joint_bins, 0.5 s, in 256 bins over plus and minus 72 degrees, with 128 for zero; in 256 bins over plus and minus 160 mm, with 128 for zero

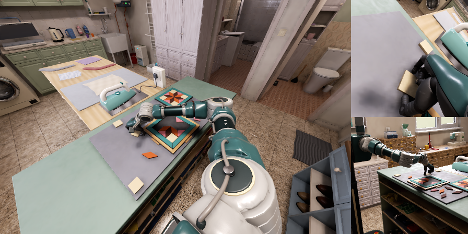R joints 57 62 -71 101 58 -48 25, 571 -235 13, -1 0 -100, 95 32 -1, 35, tips 15 13 110, 15 81 111, 6 43 74, -10 40 66, -21 39 59. Torso joints 728. Base. Head -48 44. Camera 108 -66 574, 48 -54 -70, -75 -66 0

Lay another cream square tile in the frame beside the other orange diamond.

128 128 128 128 128 128 128 72 129 132 125 129 124 126 128 128 128 128 128 128 128 128 128 128 128 128 128 128 128
